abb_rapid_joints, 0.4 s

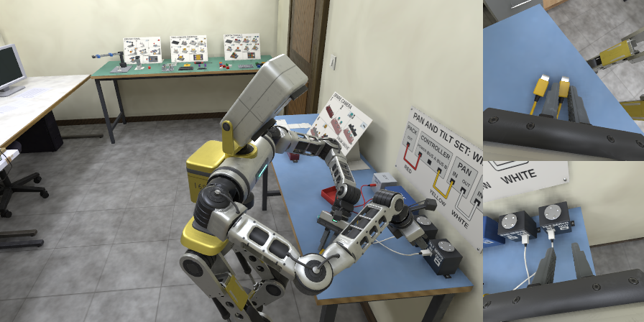R joints 72 12 -63 82 -133 74 31, 595 32 946, 56 32 -76, 50 -87 0, 28. L joints 64 41 -83 112 -86 61 -47, 335 21 817, -21 -56 -80, -94 35 0, 16. Torso joints 349. Base. Camera 379 -784 1627, -34 79 -51, 92 39 -2
T_ROB_R: MoveAbsJ [71.6,12.5,-62.9,82.3,-132.7,74.4,31.2], vmax, fine, tool0;
T_ROB_R: g_MoveTo 27.9;
T_ROB_L: MoveAbsJ [64.4,41.0,-83.1,112.3,-85.7,60.9,-47.2], vmax, fine, tool0;
T_ROB_L: g_MoveTo 15.6;
Set_torso [349.3];
Set_base [0.0,0.0,0.0];

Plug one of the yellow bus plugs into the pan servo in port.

T_ROB_L: MoveAbsJ [65.8,41.3,-83.0,113.2,-84.8,61.3,-46.1], vmax, fine, tool0;
T_ROB_L: g_MoveTo 0.0;
